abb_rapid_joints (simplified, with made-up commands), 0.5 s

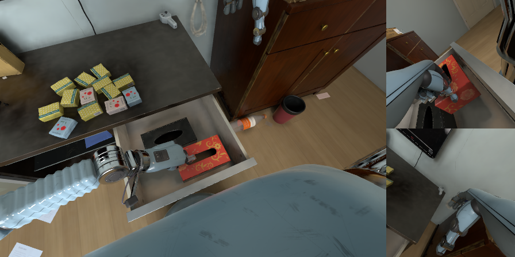R joints 9 90 31 136 68 -73 51, 522 -292 856, 0 0 -100, 100 0 0, 108, tips 16 23 126, 25 155 127, 7 155 127, -11 156 122, -28 156 103. L joints 47 54 -70 127 53 -38 -14, 326 -27 532, -1 5 -100, 1 100 5, 3, tips 17 -69 126, 16 -109 128, 7 -69 78, -10 -65 58, -22 -62 51. Torso joints 160. Camera 200 -24 1088, 39 -16 -91, -39 -92 0
T_ROB_R: MoveAbsJ [8.7,90.4,31.0,136.0,67.6,-72.5,51.5], v10, fine, tool0;
T_ROB_R: g_MoveTo 108.0;
T_ROB_R: Set_thumb [16.1,22.8,126.3];
T_ROB_R: Set_index [24.9,155.2,127.3];
T_ROB_R: Set_middle [6.5,155.1,127.3];
T_ROB_R: Set_ring [-11.4,155.8,122.5];
T_ROB_R: Set_little [-28.0,155.9,103.0];
T_ROB_L: MoveAbsJ [47.4,54.4,-69.7,126.7,53.1,-38.4,-14.0], v10, fine, tool0;
T_ROB_L: g_MoveTo 3.4;
T_ROB_L: Set_thumb [17.1,-69.3,126.1];
T_ROB_L: Set_index [16.2,-109.5,127.5];
T_ROB_L: Set_middle [6.7,-69.0,77.7];
T_ROB_L: Set_ring [-9.9,-64.6,57.6];
T_ROB_L: Set_little [-22.1,-62.4,50.6];
Set_torso [160.4];

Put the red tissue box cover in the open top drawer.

T_ROB_L: MoveAbsJ [45.2,50.3,-74.0,115.7,53.1,-31.3,-20.9], v150, fine, tool0;
T_ROB_L: g_MoveTo 0.0;
T_ROB_L: Set_thumb [16.1,-76.0,124.8];
T_ROB_L: Set_index [17.7,-100.2,126.1];
T_ROB_L: Set_middle [6.8,-68.0,74.6];
T_ROB_L: Set_ring [-10.3,-65.0,57.5];
T_ROB_L: Set_little [-21.2,-62.1,50.6];
